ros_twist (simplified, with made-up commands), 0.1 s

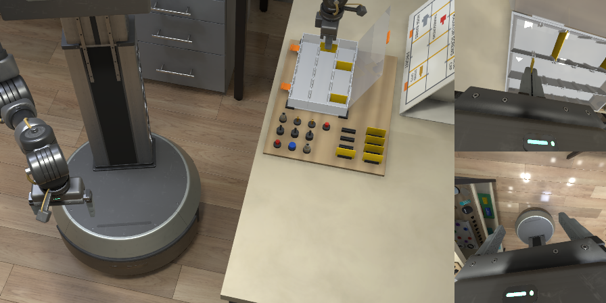R 519 -53 156, 0 0 -100, 0 -100 0, 110. L -63 688 66, 2 5 -100, 95 -30 0, 1. Base. Camera 1341 258 1554, -57 5 -82, 8 100 1

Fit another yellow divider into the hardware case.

right_twist: {linear: {x: 0.000, y: 0.000, z: 0.000}, angular: {x: 0.00, y: 0.00, z: 0.00}}
right_gripper: {position: 0.110}
left_twist: {linear: {x: 0.001, y: 0.008, z: -0.064}, angular: {x: 0.00, y: 0.00, z: 0.00}}
left_gripper: {position: 0.000}
cmd_vel: {linear: {x: 0.000, y: 0.000}, angular: {z: 0.00}}
